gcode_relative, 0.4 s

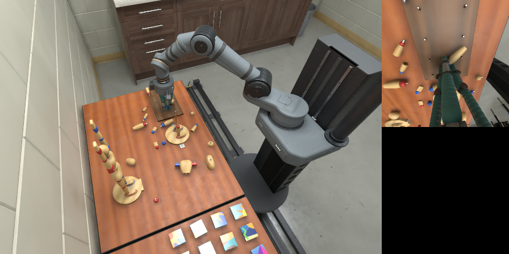R 486 -401 29, -1 -1 -100, -78 -63 1, 20. Base. Camera 668 411 920, -23 -56 -79, -93 37 0

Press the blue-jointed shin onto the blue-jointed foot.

G91 G1 X0.0 Y0.0 Z0.0 A0.0 B0.0 C0.0 S0.0
